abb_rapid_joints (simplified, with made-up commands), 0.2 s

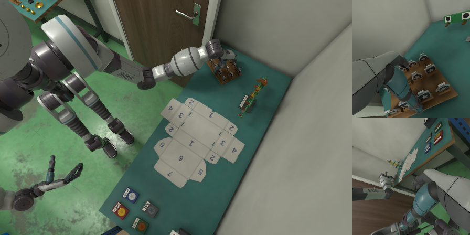R joints -6 80 -30 120 164 -46 -39, 236 -209 85, -55 83 -3, 81 53 -26, 119, tips 21 -14 152, 30 130 154, 6 130 155. L joints 29 23 60 94 -5 -82 17, 367 890 36, -1 0 -100, -20 -98 0, 119, tips 21 14 152, 30 -132 152, 6 -133 153. Torso joints 481. Base. Camera 739 139 1183, -26 22 -94, 67 75 0
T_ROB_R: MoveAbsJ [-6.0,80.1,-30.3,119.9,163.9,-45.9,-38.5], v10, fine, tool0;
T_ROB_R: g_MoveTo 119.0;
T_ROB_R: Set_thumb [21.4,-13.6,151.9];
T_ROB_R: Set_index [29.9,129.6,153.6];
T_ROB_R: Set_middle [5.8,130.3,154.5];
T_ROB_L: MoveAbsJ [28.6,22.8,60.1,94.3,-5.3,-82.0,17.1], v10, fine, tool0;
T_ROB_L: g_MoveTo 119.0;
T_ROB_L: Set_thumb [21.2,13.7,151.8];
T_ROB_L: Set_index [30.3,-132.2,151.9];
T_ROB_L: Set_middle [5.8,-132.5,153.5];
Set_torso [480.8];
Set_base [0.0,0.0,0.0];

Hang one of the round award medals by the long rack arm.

T_ROB_R: MoveAbsJ [-6.0,80.1,-30.3,119.8,163.9,-46.0,-38.6], v10, fine, tool0;
T_ROB_R: Set_thumb [21.2,-13.5,151.9];
T_ROB_R: Set_index [30.0,129.5,153.6];
T_ROB_R: Set_middle [5.7,130.2,154.5];
T_ROB_L: MoveAbsJ [24.7,24.9,61.5,93.9,8.2,-79.9,4.6], v80, fine, tool0;
T_ROB_L: g_MoveTo 111.0;
T_ROB_L: Set_thumb [21.2,-9.5,156.4];
T_ROB_L: Set_index [29.8,-118.2,155.6];
T_ROB_L: Set_middle [5.8,-122.6,154.8];
Set_base [0.1,0.1,0.0];
